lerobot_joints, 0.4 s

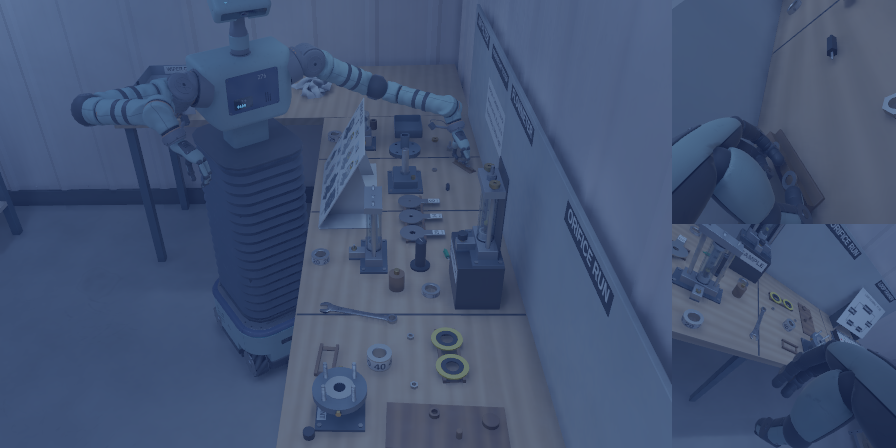R joints 51 95 -32 111 114 -73 35, 470 -348 310, -1 0 -100, 94 34 0, 31, tips 13 18 104, 20 61 105, 5 61 106. L joints 6 59 12 59 98 -64 -25, 406 645 12, 0 0 -100, -100 5 0, 15, tips 14 -20 90, 14 -59 91, 5 -37 62. Torso joints 287. Base. Camera 1922 -783 1148, -71 42 -56, 53 85 -4
{"right_j1.pos": 50.6, "right_j2.pos": 94.9, "right_j3.pos": -31.5, "right_j4.pos": 111.1, "right_j5.pos": 114.2, "right_j6.pos": -73.4, "right_j7.pos": 35.3, "right_grip.pos": 38, "right_thumb_x.pos": 12.6, "right_thumb_y.pos": 17.6, "right_thumb_z.pos": 104.5, "right_index_x.pos": 20.1, "right_index_y.pos": 60.9, "right_index_z.pos": 105.4, "right_middle_x.pos": 5.4, "right_middle_y.pos": 61.0, "right_middle_z.pos": 105.6, "left_j1.pos": 6.0, "left_j2.pos": 58.5, "left_j3.pos": 12.0, "left_j4.pos": 59.4, "left_j5.pos": 97.6, "left_j6.pos": -63.7, "left_j7.pos": -24.5, "left_grip.pos": 18, "left_thumb_x.pos": 13.8, "left_thumb_y.pos": -20.2, "left_thumb_z.pos": 90.4, "left_index_x.pos": 14.2, "left_index_y.pos": -58.5, "left_index_z.pos": 91.4, "left_middle_x.pos": 5.4, "left_middle_y.pos": -36.7, "left_middle_z.pos": 62.1, "t1.pos": 287.4, "forward.pos": 0.0, "left.pos": 0.0, "turn_left.pos": 0.0}

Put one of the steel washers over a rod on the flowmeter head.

{"right_j1.pos": 50.6, "right_j2.pos": 94.9, "right_j3.pos": -31.5, "right_j4.pos": 111.1, "right_j5.pos": 114.2, "right_j6.pos": -73.4, "right_j7.pos": 35.3, "right_grip.pos": 38, "right_thumb_x.pos": 12.4, "right_thumb_y.pos": 17.5, "right_thumb_z.pos": 104.6, "right_index_x.pos": 20.3, "right_index_y.pos": 60.6, "right_index_z.pos": 105.9, "right_middle_x.pos": 5.4, "right_middle_y.pos": 61.1, "right_middle_z.pos": 105.5, "left_j1.pos": 6.3, "left_j2.pos": 58.4, "left_j3.pos": 11.8, "left_j4.pos": 59.1, "left_j5.pos": 97.5, "left_j6.pos": -63.6, "left_j7.pos": -24.7, "left_grip.pos": 9, "left_thumb_x.pos": 14.8, "left_thumb_y.pos": -25.2, "left_thumb_z.pos": 90.4, "left_index_x.pos": 15.2, "left_index_y.pos": -53.4, "left_index_z.pos": 91.3, "left_middle_x.pos": 4.6, "left_middle_y.pos": -36.7, "left_middle_z.pos": 62.2, "t1.pos": 287.5, "forward.pos": 0.0, "left.pos": 0.2, "turn_left.pos": 0.0}
